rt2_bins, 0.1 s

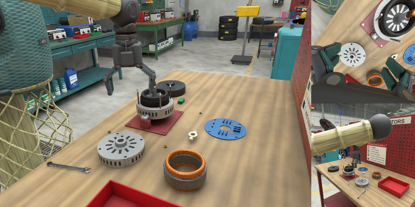R 661 -341 177, 0 -1 -100, 99 14 0, 112. Camera 802 -954 424, -10 90 -42, 100 9 -4

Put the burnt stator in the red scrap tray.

0 134 144 133 128 128 114 1
